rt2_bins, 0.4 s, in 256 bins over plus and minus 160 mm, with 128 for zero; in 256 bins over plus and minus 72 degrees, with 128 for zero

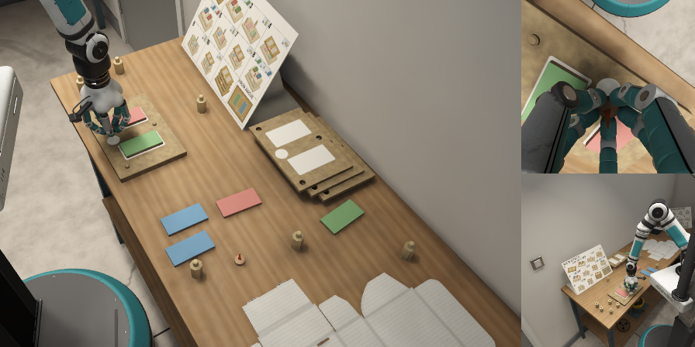R 312 258 66, 0 0 -100, -5 100 0, 19, tips 0 -17 146, 16 -5 147, 11 14 147, -10 15 147, -16 -5 147. Base. Camera 492 -687 984, 14 62 -77, 98 -18 4

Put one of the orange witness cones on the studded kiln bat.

0 129 128 105 129 128 128 247 128 123 130 136 126 132 132 134 131 124 134 132 121 126 132 128 128 128
